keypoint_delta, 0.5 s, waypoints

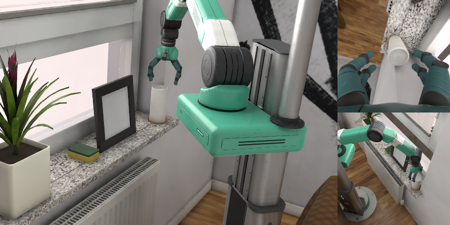R 26 523 1839, -3 99 11, -99 -4 11, 89, tips 19 -52 147, 18 52 146, -18 52 146, -18 -52 146. Camera 1462, 3 34 94, 100 -9 0

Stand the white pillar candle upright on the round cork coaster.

R525479471501501497501501497t500499500i500500500m500500500r500500500
